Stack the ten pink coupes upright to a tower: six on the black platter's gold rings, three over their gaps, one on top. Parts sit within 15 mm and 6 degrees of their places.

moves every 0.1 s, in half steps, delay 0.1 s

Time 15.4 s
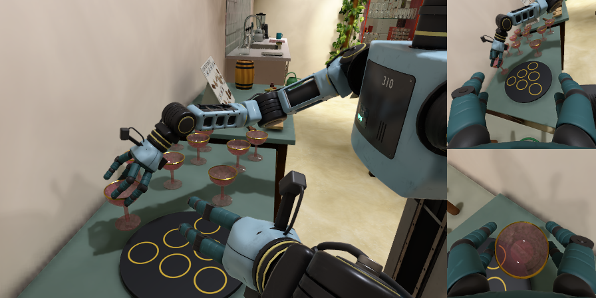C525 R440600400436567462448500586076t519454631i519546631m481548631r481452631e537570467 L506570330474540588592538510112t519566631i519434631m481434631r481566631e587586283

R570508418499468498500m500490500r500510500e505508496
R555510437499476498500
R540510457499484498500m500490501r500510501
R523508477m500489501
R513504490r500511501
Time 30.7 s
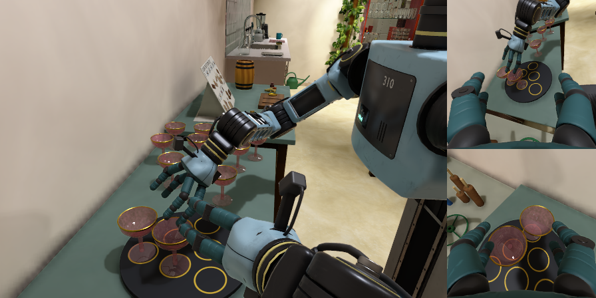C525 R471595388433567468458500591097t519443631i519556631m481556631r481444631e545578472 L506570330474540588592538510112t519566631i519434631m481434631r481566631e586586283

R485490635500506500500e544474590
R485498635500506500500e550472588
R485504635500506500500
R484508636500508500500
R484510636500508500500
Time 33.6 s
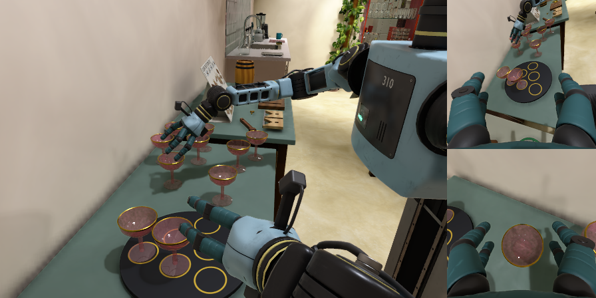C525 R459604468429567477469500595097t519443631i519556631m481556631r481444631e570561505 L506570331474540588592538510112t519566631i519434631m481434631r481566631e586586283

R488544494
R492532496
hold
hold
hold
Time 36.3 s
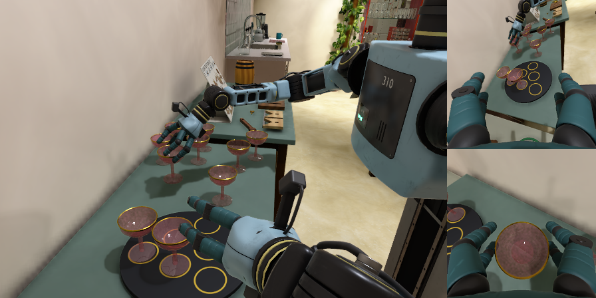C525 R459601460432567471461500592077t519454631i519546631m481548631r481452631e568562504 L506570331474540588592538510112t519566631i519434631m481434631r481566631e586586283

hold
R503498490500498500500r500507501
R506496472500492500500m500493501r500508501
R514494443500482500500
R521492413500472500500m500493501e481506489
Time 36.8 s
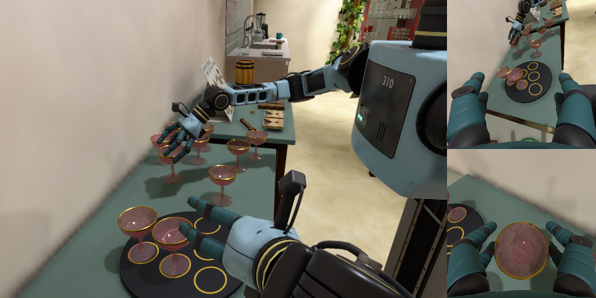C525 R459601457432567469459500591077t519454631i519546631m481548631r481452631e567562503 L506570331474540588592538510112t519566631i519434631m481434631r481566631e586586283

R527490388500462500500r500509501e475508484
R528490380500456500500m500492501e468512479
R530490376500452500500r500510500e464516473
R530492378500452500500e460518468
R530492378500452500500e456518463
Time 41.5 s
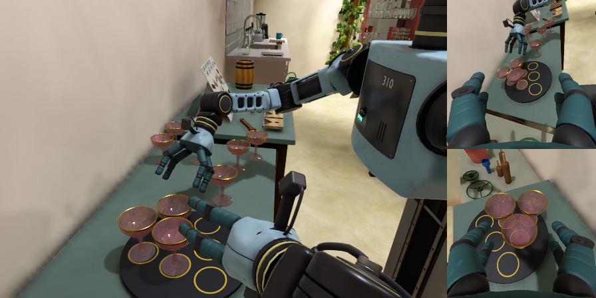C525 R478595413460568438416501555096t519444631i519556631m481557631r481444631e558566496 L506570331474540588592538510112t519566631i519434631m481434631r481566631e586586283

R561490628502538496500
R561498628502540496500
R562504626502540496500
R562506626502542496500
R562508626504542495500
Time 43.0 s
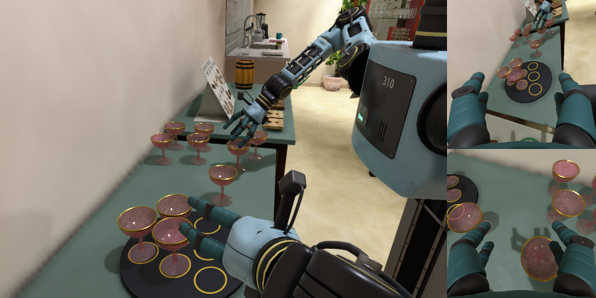C525 R512600488433573487482501598096t519444631i519556631m481557631r481444631e606512508 L506570331474540588592538510112t519566631i519434631m481434631r481566631e586586283

R529522554502514496500
R519514531
R508508514502504499500
R504502505
hold
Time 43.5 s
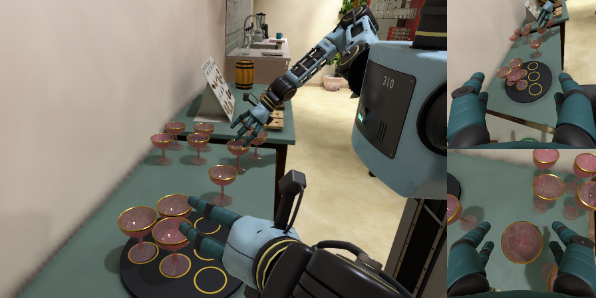C525 R516603497433574493490500599096t519444631i519556631m481557631r481444631e610511507 L506570331474540588592538510112t519566631i519434631m481434631r481566631e586586283

hold
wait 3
R500500497
hold
hold
R502498499
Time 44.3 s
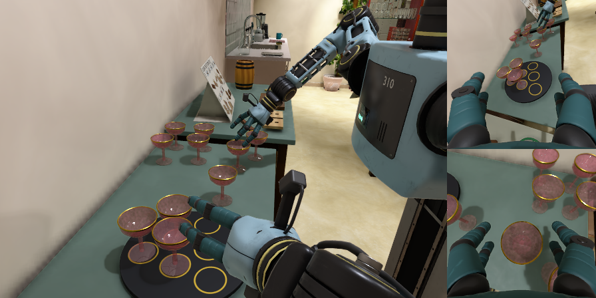C525 R516603497433574493490500599096t519444631i519556631m481557631r481444631e610512507 L506570331474540588592538510112t519566631i519434631m481434631r481566631e586586283

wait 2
R496514498
R489532496
R485542497
R485542497
R489530499
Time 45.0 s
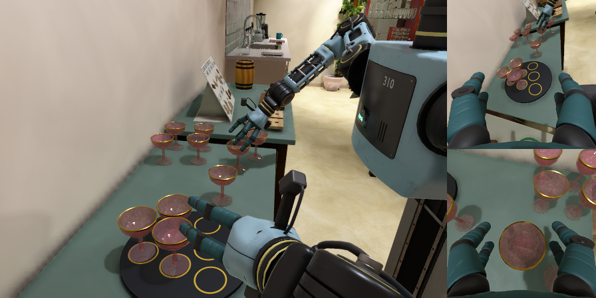C525 R514609497433574493490500599096t519444631i519556631m481557631r481444631e609519510 L506570331474540588592538510112t519566631i519434631m481434631r481566631e586586283

R495516496
hold
hold
hold
Rt500505500i500495500m500495500r500506500
Rt500510500i500490500
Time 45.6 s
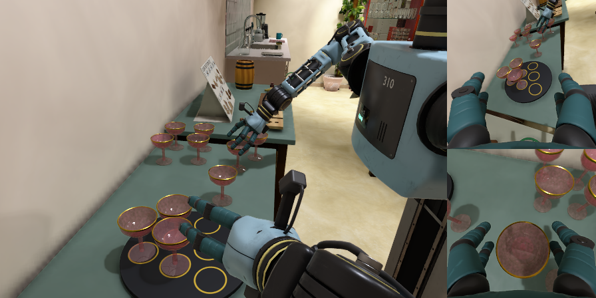C525 R513611497433574493490500599095t519444631i519555631m481556631r481444631e608521510 L506570331474540588592538510112t519566631i519434631m481434631r481566631e586586283

Rm500495500
Rt500504499i500496499m500495500r500506500
Rt500502499i500497499m500495500r500505500
Rt500501500i500499500m500498501r500503501
R502496499t500505501i500493501m500492501r500508501
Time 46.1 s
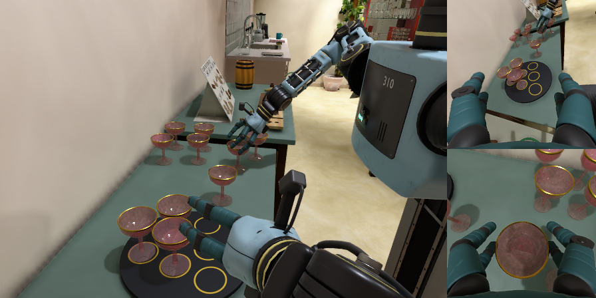C525 R513611497433574493490500599077t519453631i519547631m481550631r481451631e608521510 L506570331474540588592538510112t519566631i519434631m481434631r481566631e586586283

R503486500t500500501i500499500m500495500r500503500
R499476498i500501500
R491466489m500495500
R480462475500498500500i500502500m500494500r500504500
R472464466
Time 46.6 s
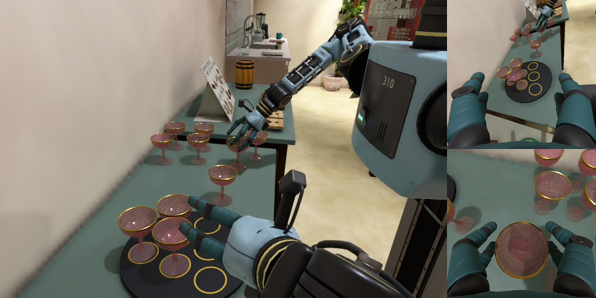C525 R512607496433574493490500599076t519454632i519546631m481549631r481451631e608519510 L506570331474540588592538510112t519566631i519434631m481434631r481566631e586586283

R470470465498496501500m500494500
R473478468r500505501
R479486476m500493501r500506501
R488492484500498500500
Rr500507501
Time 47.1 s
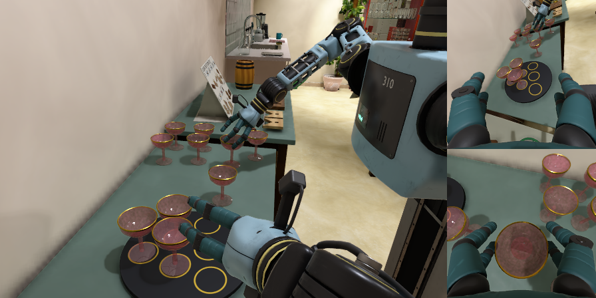C525 R506602490433574492488500599077t519453632i519546631m481548631r481451631e605520511 L506570331474540588592538510112t519566631i519434631m481434631r481566631e586586283

Rm500492500
Rr500507500
Rr500508500
Rm500491500
R494496492
R480494477r500508501
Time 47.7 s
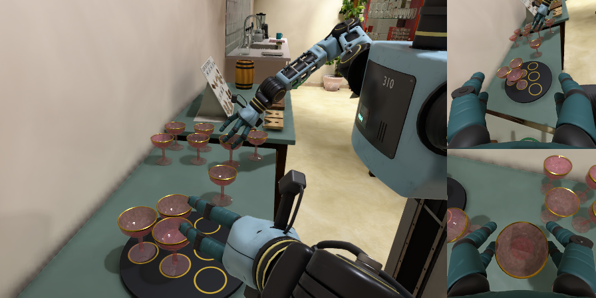C525 R506602489434574491487500599077t519453632i519546631m481548631r481452631e605520511 L506570331474540588592538510112t519566631i519434631m481434631r481566631e586586283

R460490455500496500500m500490501r500509501
R436486430500494500500
R423484410500492500500
R415484396500490500500m500489500
R418482387500488503500r500510500
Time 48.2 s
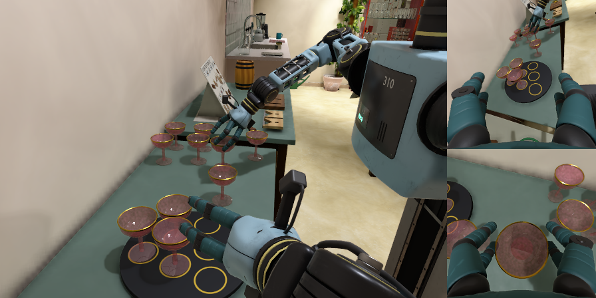C525 R497601480434575490485500599077t519453632i519546631m481548631r481452631e597529513 L506570331474540588592538510112t519566631i519434631m481434631r481566631e586586283

R421482381500488503500m500488500
R433482375500488503500
R444482369500488500500m500488500
R465484363500486500500m500487500r500510501e402566462
R486484361500486500500r500511501
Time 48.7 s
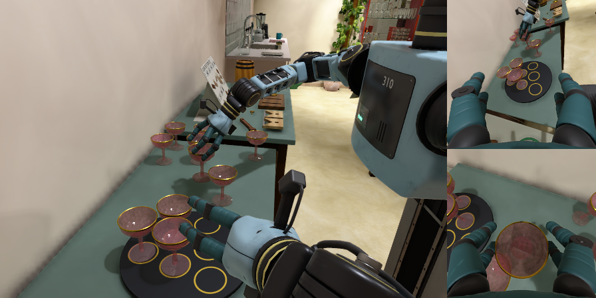C525 R481598455435574484476500597077t519453632i519546631m481548631r481453631e577548511 L506570331474540588592538510112t519566631i519434631m481434631r481566631e586586283

R512486359498486501500
R535488362498486501500m500486500
R551492367498486501500r500512500
R562496371500488500500e444542450
R565498371500488500500
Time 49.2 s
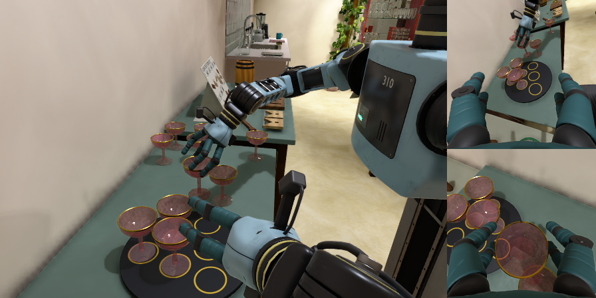C525 R484596424437574477466500594077t519453632i519546631m481548631r481452631e559560500 L506570331474540588592538510112t519566631i519434631m481434631r481566631e587586283

R564502370500488500500m500485500r500512500
R552512371500488500500r500513500
R536524373500488500500e443548413
R518532390498490501500e452540415
R504534414m500484500
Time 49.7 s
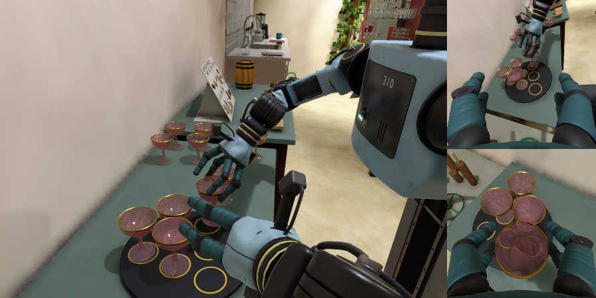C525 R494597400439575473460500592077t519453632i519546631m481548631r481453631e549568487 L506570331474540588592538510112t519566631i519434631m481434631r481566631e586586283

R493532442498494501500
R485530471r500514501
R483528488500498500500m500483500
R486528498
R493526501
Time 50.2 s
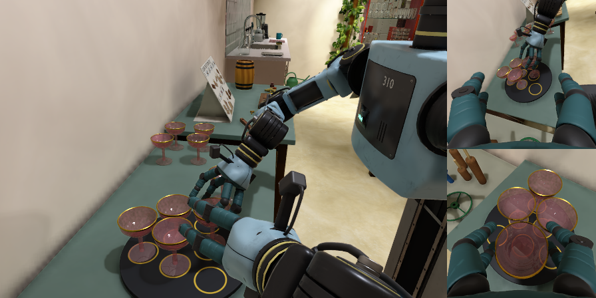C525 R492605388440574471457499590077t519453632i519546631m481548631r481453631e545573477 L506570330474540588592538510112t519566631i519434631m481434631r481566631e586586283

R497520502
R500514503m500482500r500515500
hold
hold
hold
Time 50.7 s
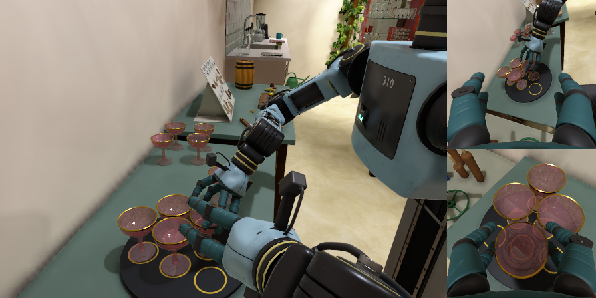C525 R491608388440574471456500590077t519453632i519546631m481547631r481453631e546574477 L506570330474540588592538510112t519566631i519434631m481434631r481566631e586586283

Rr500516500
Rt500493499i500507499m500489501r500508501
Rt500490499i500510500m500494502r500504502
Rm500495502r500502502
Rt500495500m500497502r500501502
Rm500498502r500500502
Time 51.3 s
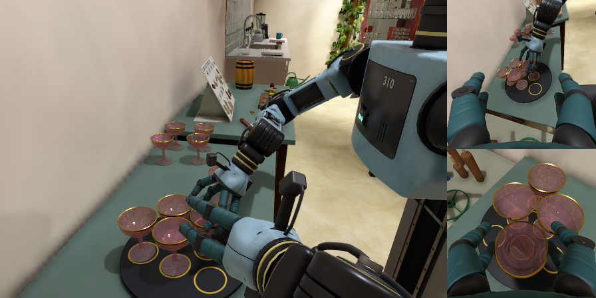C525 R491608388440574471456500590097t519443631i519556631m481548633r481450633e546574477 L506570331474540588592538510112t519566631i519434631m481434631r481566631e586586283

Rm500500501r500499501
Rm500502501r500499500
Rm500503500r500498500
Rm500506499r500496499
R503498500m500506498r500495498
Rm500506498
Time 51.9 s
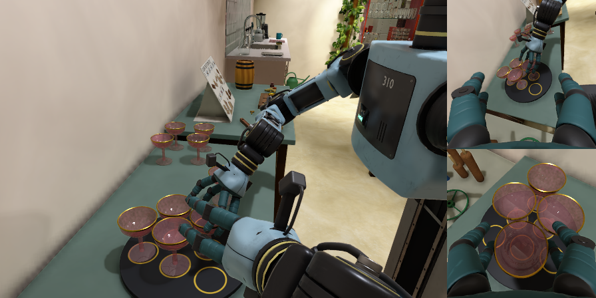C525 R491608388440574471456500590097t519443631i519556631m481553633r481446632e546574477 L506570330474540588592538510112t519566631i519434631m481434631r481566631e586586283

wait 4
R502498503
hold
hold
hold
R502482503
R502464506
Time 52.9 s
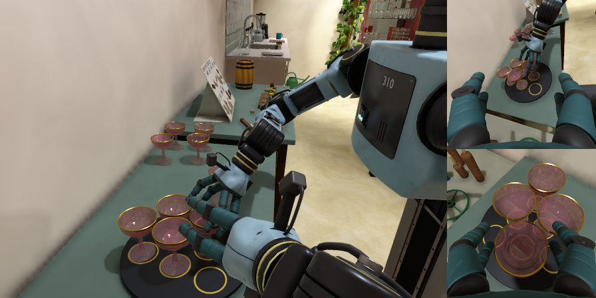C525 R491608388440574471456500590097t519443631i519556631m481557631r481444631e546574477 L506570330474540588592538510112t519566631i519434631m481434631r481566631e586586283

R506446524500496500500e495472526
R509438548500494500500e506460551
R514442580500490500500e531450582
R519454604500486500500e558444602
R522472620500482500500e584436615 L502498503
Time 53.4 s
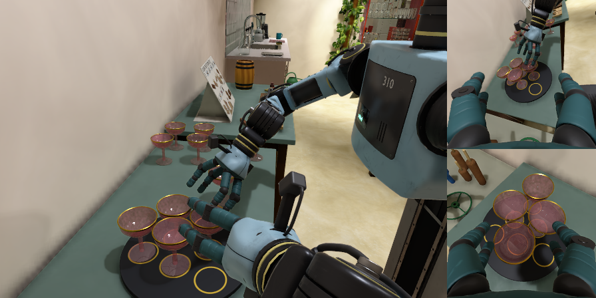C525 R493598396441574469453500588097t519443631i519556631m481557631r481444631e549567489 L506570330474540588592538510112t519566631i519434631m481434631r481566631e586586283

R523488628500482500500
R524502633500480500500
R524510633500480500500
R526518632500482500500
R525522627500482500500
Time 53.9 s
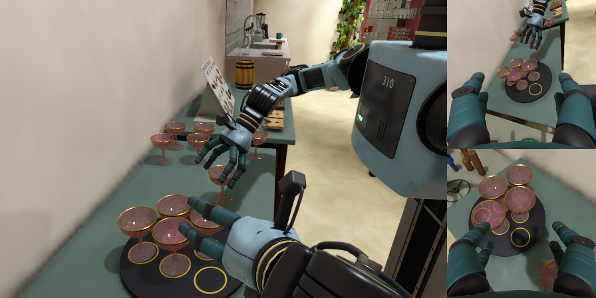C525 R497597422446574461441500581097t519443631i519556631m481557631r481444631e572551509 L506570331474540588592538510112t519566631i519434631m481434631r481566631e586586283

R524524616500486500500
R520526601500488500500
R516524576500492500500
R510518553
R506512531
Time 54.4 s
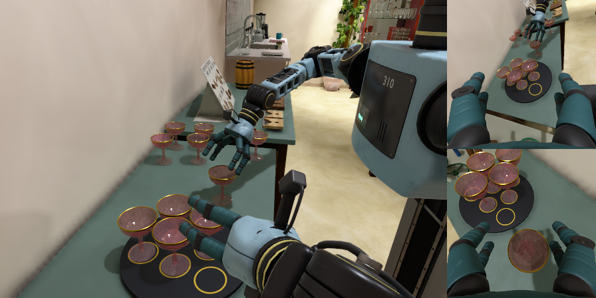C525 R502602443450574456434500575097t519443631i519556631m481557631r481444631e587539513 L506570331474540588592538510112t519566631i519434631m481434631r481566631e586586283

R504506515500498500500
hold
hold
hold
hold
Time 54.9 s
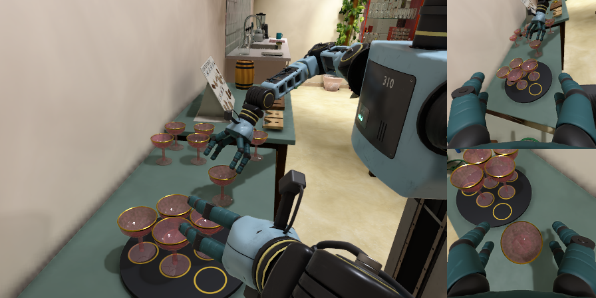C525 R502603446450574455433501575097t519443631i519556631m481557631r481444631e588538514 L506570331474540588592538510112t519566631i519434631m481434631r481566631e586586283

R497514492501500502500
R493530488
R491542485
R490544487
R494530492
hold
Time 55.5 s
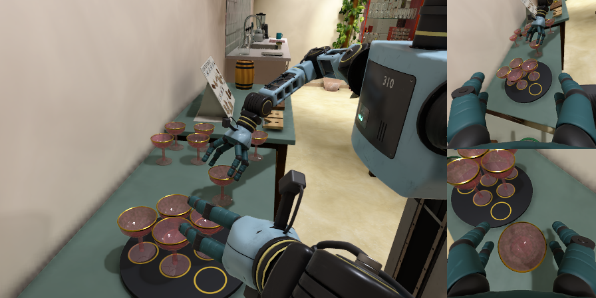C525 R500610443450574455433500574097t519443631i519556631m481557631r481444631e584544513 L506570331474540588592538510112t519566631i519434631m481434631r481566631e586586283

hold
R502502499
hold
hold
Rt500510500i500490500m500490500r500505500
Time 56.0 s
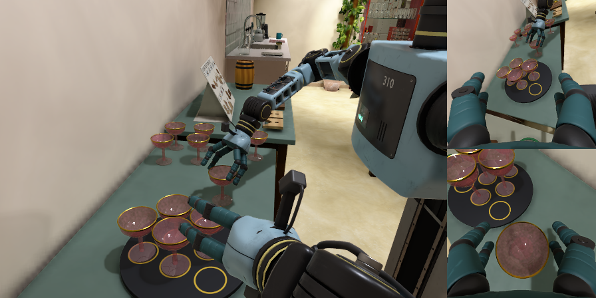C525 R500611443450574455433500575097t519443631i519556631m481557631r481444631e584544513 L506570331474540588592538510112t519566631i519434631m481434631r481566631e586586283

hold
Rt500505500i500496500m500495500r500505500
Rt500504500i500496500m500496500r500505500
Rt500502500m500497500r500505500
Rt500502500m500498500r500503500
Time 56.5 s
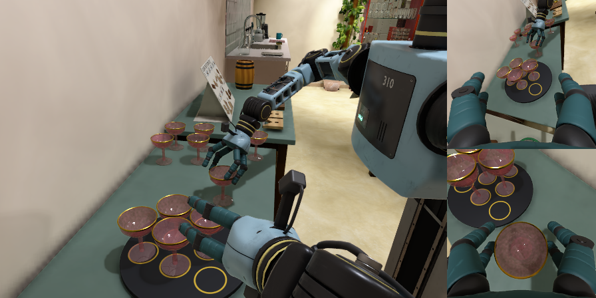C525 R500611443450574455433500575078t519453631i519548631m481549631r481450631e584544513 L506570331474540588592538510112t519566631i519434631m481434631r481566631e586586283

Rt500505500i500492500m500491500r500509501
Rt500510500i500484500m500483500r500517501
R503492500t500512500i500481500m500479500r500520501
R503480500t500497500i500504500m500498500r500503500
R500466490500496500500t500492500
R495454474500490500500
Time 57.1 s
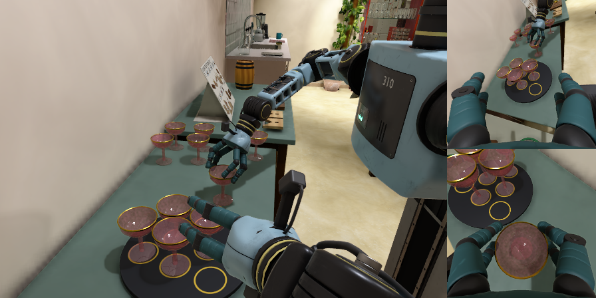C525 R500609443450574455433500574060t519460631i519536632m481548631r481452631e584543513 L506570331474540588592538510112t519566631i519434631m481434631r481566631e586586283

R492452463500484500500i500507499m500496500r500504500
R493460462500484500500
R495472471500488500500m500495500r500505500
R499486483500492500500
R499494493m500494500r500506500
